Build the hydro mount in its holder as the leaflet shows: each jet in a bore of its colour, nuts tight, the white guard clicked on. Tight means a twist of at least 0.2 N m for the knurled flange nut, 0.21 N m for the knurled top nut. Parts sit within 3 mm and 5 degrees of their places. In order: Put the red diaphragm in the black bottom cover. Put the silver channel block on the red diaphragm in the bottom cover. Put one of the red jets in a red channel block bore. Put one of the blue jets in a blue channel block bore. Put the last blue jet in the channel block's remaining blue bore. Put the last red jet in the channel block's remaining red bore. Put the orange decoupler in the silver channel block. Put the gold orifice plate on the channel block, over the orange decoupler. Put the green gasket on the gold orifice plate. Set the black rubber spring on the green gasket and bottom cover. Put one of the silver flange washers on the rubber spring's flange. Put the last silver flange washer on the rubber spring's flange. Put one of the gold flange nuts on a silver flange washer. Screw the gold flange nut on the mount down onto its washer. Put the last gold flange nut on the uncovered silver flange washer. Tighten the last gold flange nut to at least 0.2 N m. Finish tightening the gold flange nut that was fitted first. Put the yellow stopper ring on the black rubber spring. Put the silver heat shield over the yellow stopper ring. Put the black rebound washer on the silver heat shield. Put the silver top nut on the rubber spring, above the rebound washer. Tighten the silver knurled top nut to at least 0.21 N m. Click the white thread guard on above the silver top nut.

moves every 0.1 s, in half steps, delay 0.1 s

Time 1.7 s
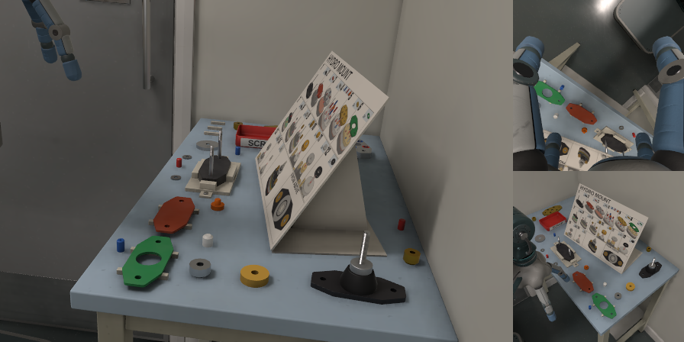C521 R415537437500600500519500598160t500407658i593500658m500593658r407500658e354481468

hold
R500494500
R500482500e500482500
R500470500e500468500
R500468500e500464500
R500480500e500478500
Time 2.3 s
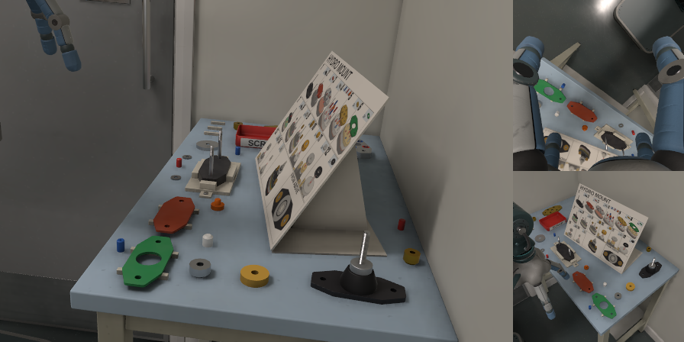C521 R415532437500600500519500598160t500407658i593500658m500593658r407500658e354476468

R500492500
hold
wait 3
Ri506500497r494500497
Ri517500491r483500491
Ri519500490r481500490
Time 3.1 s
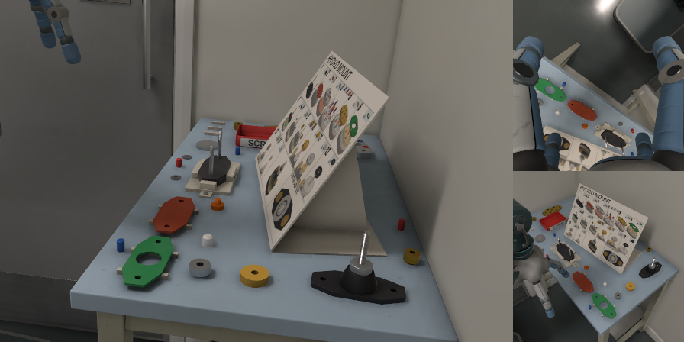C521 R415531437500600500519500598160t500407658i596500656m500593658r404500656e354475468

Ri521500487r479500487
Ri517500488r483500488
Ri512500490r488500490
hold
hold
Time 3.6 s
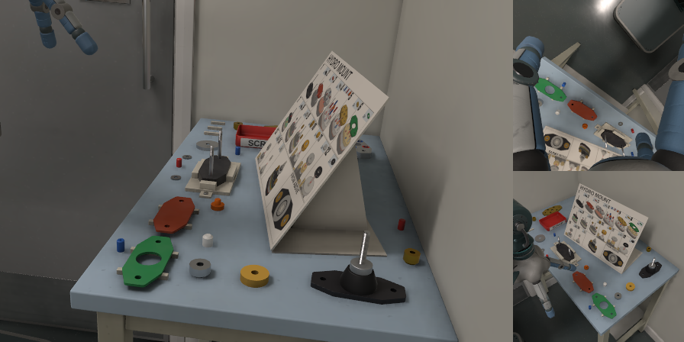C521 R415531437500600500519500598160t500407658i622500640m500593658r378500640e354475468

B501500500
B506500503
B516500507
B527500511
B538500515
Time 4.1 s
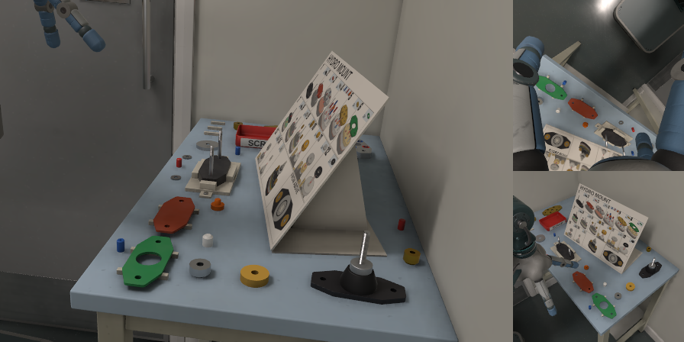C521 R420531437500600500518500598160t500407658i624500638m500593658r376500638e361475468

B547501519
B554501522
B559501523
R501500501 B564501525
B566502527
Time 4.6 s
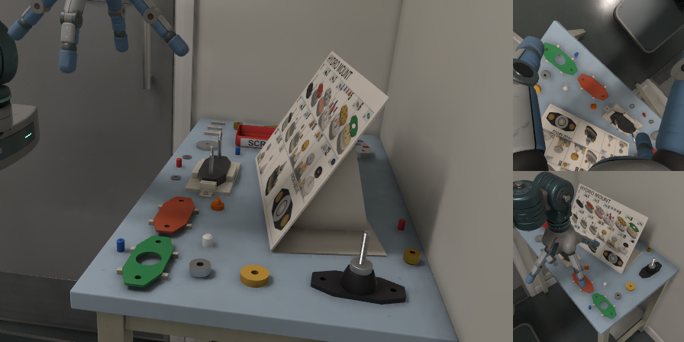C521 R448531441500600500512500599160t500407658i624500638m500593658r376500638e385475467

B567502527
B565502525
B562501523
B557501521
B550501519
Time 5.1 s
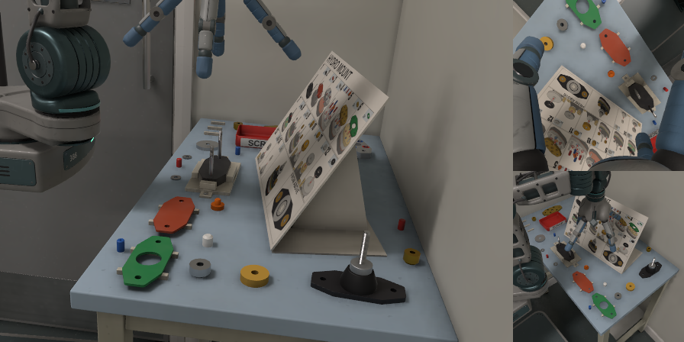C521 R492531450500600500501500600160t500407658i624500638m500593658r376500638e429475470

B541501517
R496498499 B532501512
B521500507
B510500502
hold
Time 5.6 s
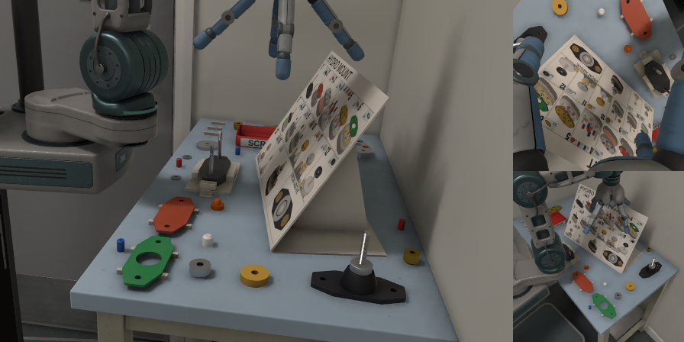C521 R512531456500600500496500600160t500407658i624500638m500593658r376500638e445475472

hold
hold
hold
hold
hold
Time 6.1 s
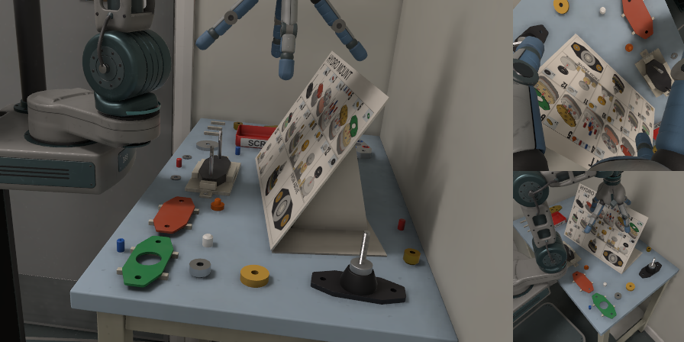C521 R512531456500600500496500600160t500407658i624500638m500593658r376500638e445475472

hold
Re511500511
Re520500523
Re521500527
Re519500528
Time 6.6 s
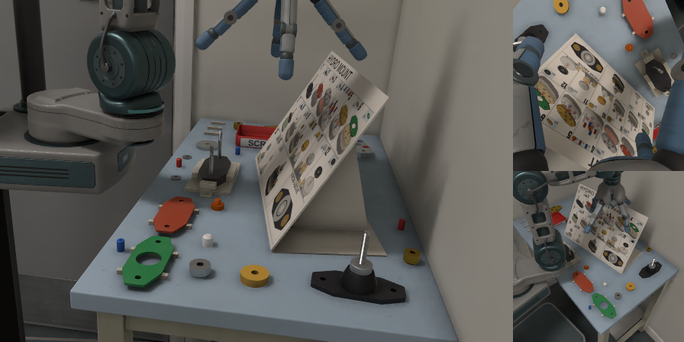C521 R512531456500600500496500600160t500407658i624500638m500593658r376500638e448475476

Re519500531
Re518500533
Re514500534
Re511500534
Re507500533
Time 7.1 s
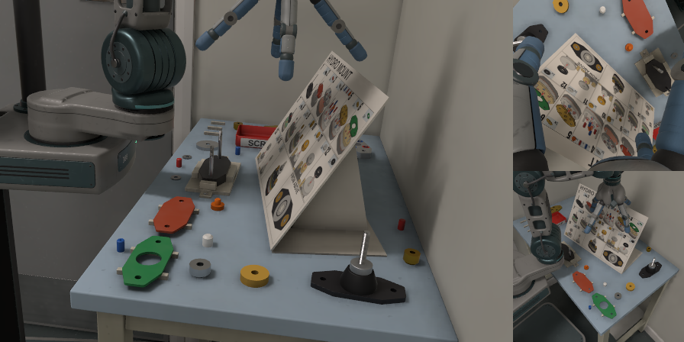C521 R512532456500600500496500600160t500407658i624500638m500593658r376500638e452475484

Re504500530
Re503500528
Re500500525
Re497500523
R500496500t500506500m500494500
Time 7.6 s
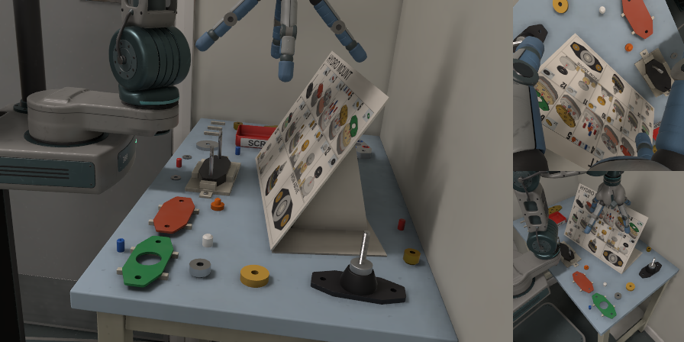C521 R512532456500600500496500600160t500407658i624500638m500593658r376500638e453475491

R499502501500506500500t500512500m500488500e491500523
R489512500500514500500t500511500e484502530
R477522503497522500500t500511499m500489499
R472526500497530500500t500511500m500489500
R472536497497534500500t500511500m500489500
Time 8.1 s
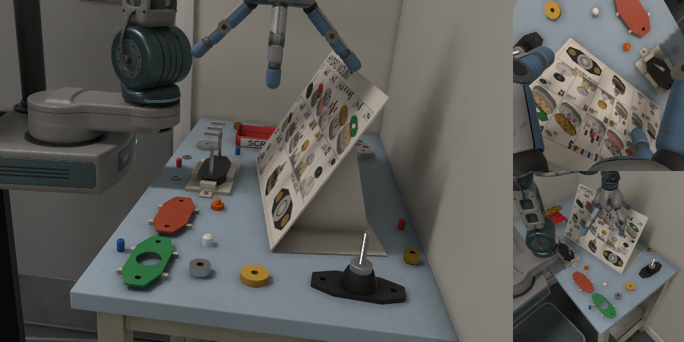C521 R508536456500600500511500599134t500424657i624500638m500577658r376500638e449475497

R472544500500536500500t500512500m500488500
R470544501500536500500t500511500m500489500
R469544500500536500500t500512500m500489500
R469544500499536501500t500512500m500489500
R470542501499536501500t500512500m500489500
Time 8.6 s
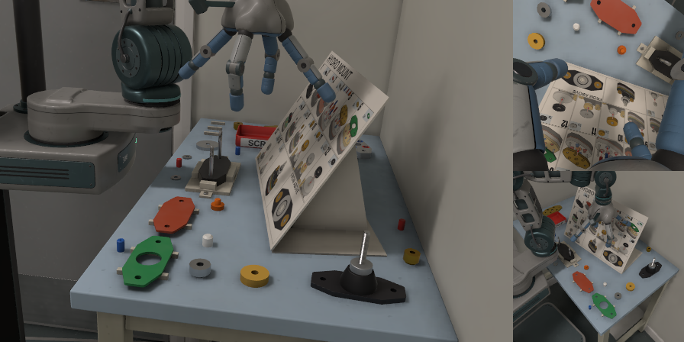C521 R500548456500600500543500590100t500442658i624500638m500561658r376500638e445476502

R470542501500536500500t500512500m500488500
R470544498500536500500t500512500m500488500
R470544498500536500500t500512500m500488500
R470544501500536500500t500512500m500488500
R470542501500536500500t500506500m500487500
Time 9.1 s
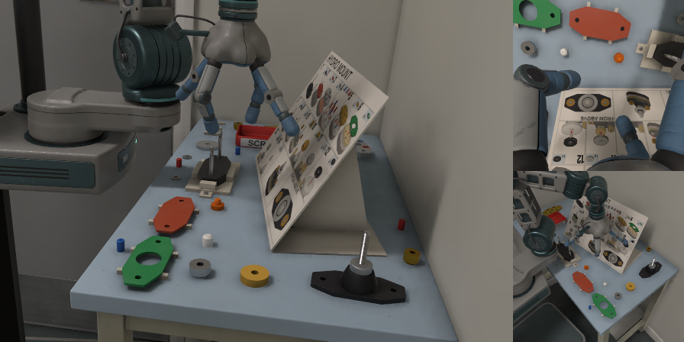C521 R492560456500600500570499571064t500461658i624500638m500544658r376500638e443477506

R469542500499536501500t500504500m500494500
R470544498499536501500m500494500
R469544500500536500500t500506499i499500500m500494498r501500500e511498511
R469542500500536500500t500501500i500500499m500498500r500500499e518496513
R470542501500536500500i500500499e517494509
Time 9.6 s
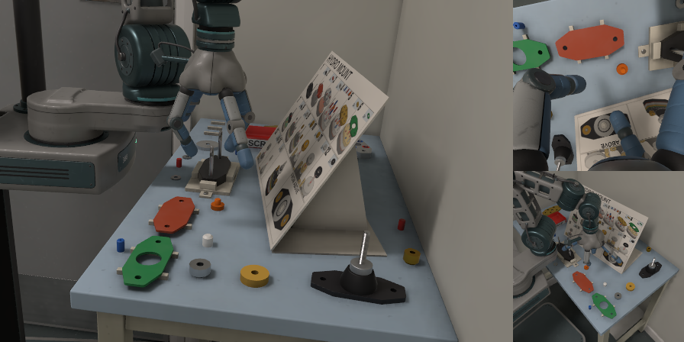C521 R484572455500600500590500544047t500468657i623500639m500534657r377500639e445477508

R470544501499536501500r499500499e517494503
R469544500499536501500i499500501r501500501e517496497
R469542500500536500500i499500502e517496495
R469542500500536500500r500500501e516496490
R472542500499534501500i501500499e514496486
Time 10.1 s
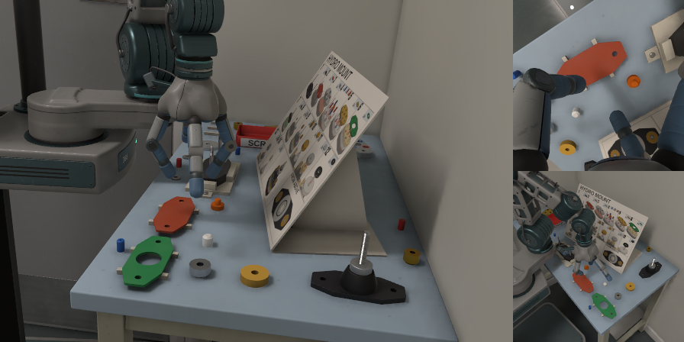C521 R476583455500600501599500512050t500466658i623500639m500535658r377500639e450475507

R475540500499532501500r499500499e513498485
R477532500500528500500
R483522500500520500500
R490510498
R497504500499502501500
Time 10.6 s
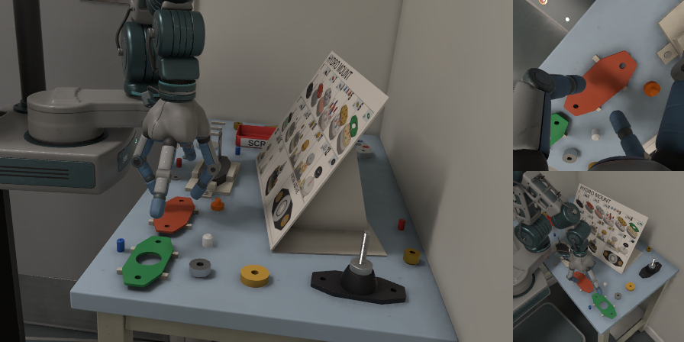C521 R471590455500600500600500491050t500466658i624500638m500535658r376500638e452475503

hold
R500500500500500500500
hold
hold
R501518499
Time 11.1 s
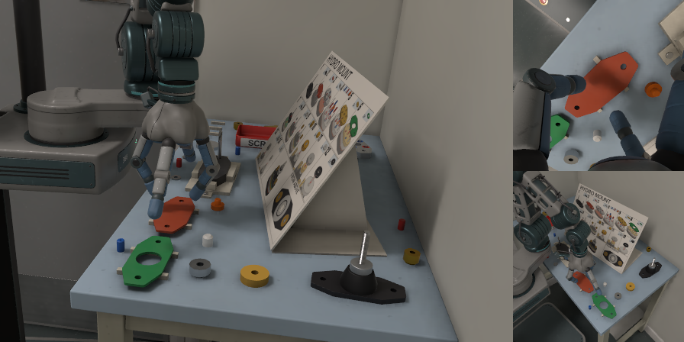C521 R471591455500600500600500491050t500466658i624500638m500535658r376500638e452475503

R501536499
R501540499
R500534500
R500520500
hold
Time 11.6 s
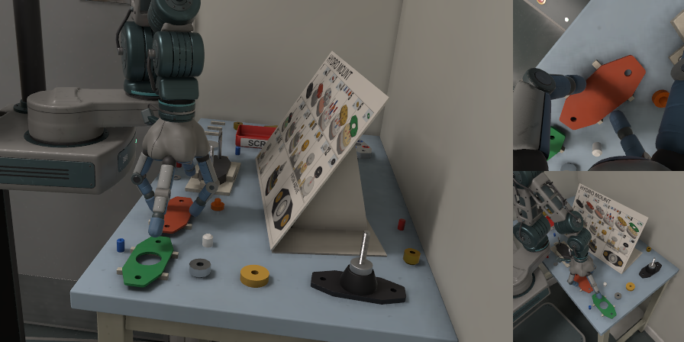C521 R471599455500600500600500491050t500466658i624500638m500535658r376500638e456476495

hold
Rt500506498i499500501m500491497r501500501e499506507
Ri498500502r503500503
Ri497500503r504500503
Ri497500503m500493498r504500503
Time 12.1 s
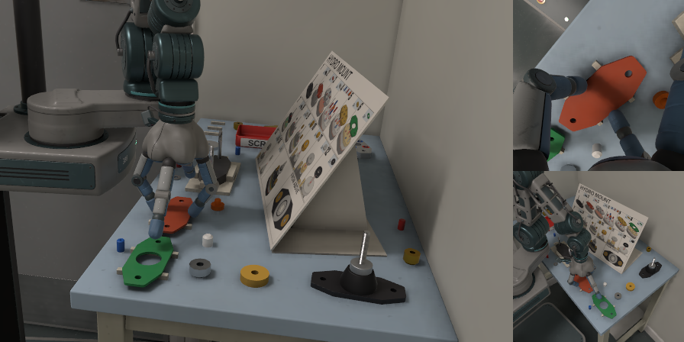C521 R471599455500600500600500491043t500469657i623500639m500531656r377500639e455477496

Rt500504499i497500503m500494498r504500503
Rt500504499i497500503m500494498r506500505
R500502500t500505499i497500503m500493498
Ri497500502m500491497r506500505
Rt500505498i497500502m500490496r506500504
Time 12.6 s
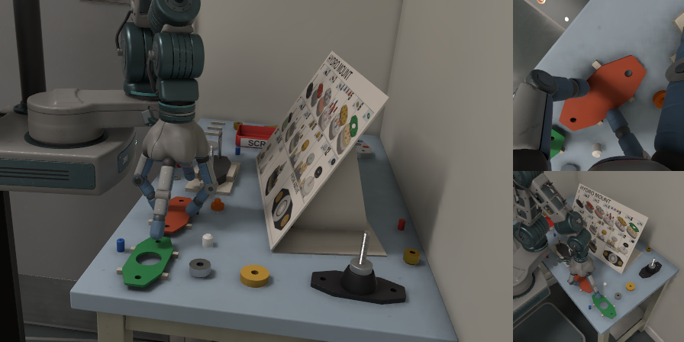C521 R471599455500600500600500491038t500471656i617500644m500528656r385500646e455477497

Rt500506498i497500502m500489496
Rt500507497i494500505m500488495r503500502
R500500500t500508497i493500505m500487495r505500503
R500494500m500485494r506500503
R500484503t500509496i498500501m500484493r505500503
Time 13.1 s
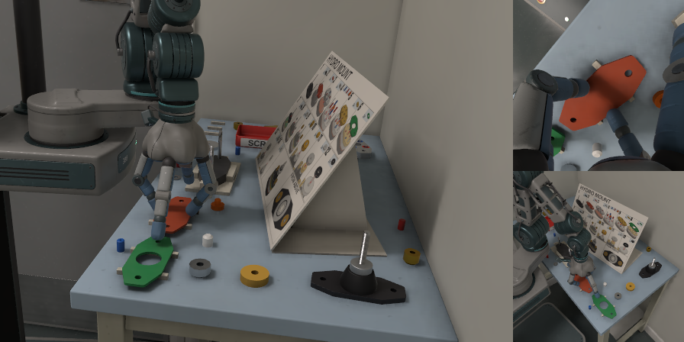C521 R471598455500600500600500491038t500472656i610500650m500528656r393500651e455477497

R501474504t500510496i497500502m500483493r505500503
R504466510t500511495i496500503m500482492r504500502
R507458518t500512495i495500503m500481491r505500502
R511452528i498500501m500480491r504500502
R514444537
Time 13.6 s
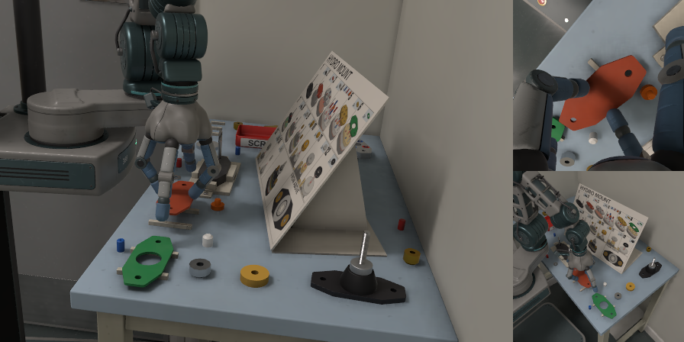C521 R472590458500600500600500491038t500472656i605500653m500528656r399500654e452476505

R516442545i499500501r502500502
R523446561i497500502r502500501
R529454575i498500501e453500560
R534470592i502500499e451498550
R537486601i502500499e454498536
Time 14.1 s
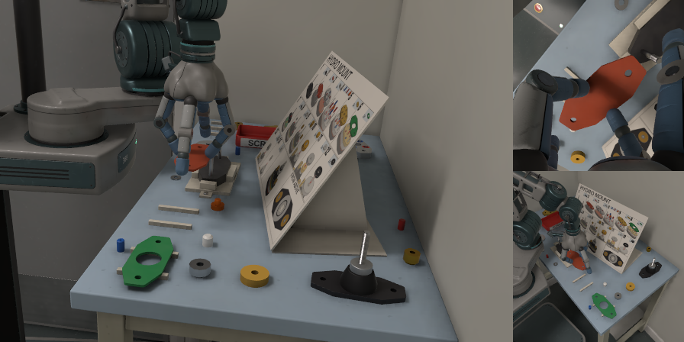C521 R479576476500600499600500491038t500472656i604500653m500528656r402500656e439476525

R537494606e459500526
R537494598i502500498
R530498580i504500497
R523498561
R512500533
